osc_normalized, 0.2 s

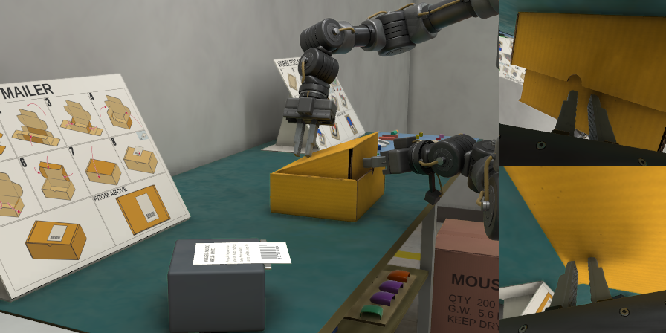R 534 -54 120, 1 48 -88, -100 2 0, 16. L 375 -52 107, 85 -48 -21, 49 87 0, 16. Base. Camera 86 1289 379, 39 -90 -20, -92 -39 -1

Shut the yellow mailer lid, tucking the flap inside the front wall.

[0.000, 0.000, 0.000, 0.000, 0.000, 0.000, 0.71, -0.002, 0.003, 0.000, 0.000, 0.000, 0.000, 0.71, 0.000, 0.000, 0.000]
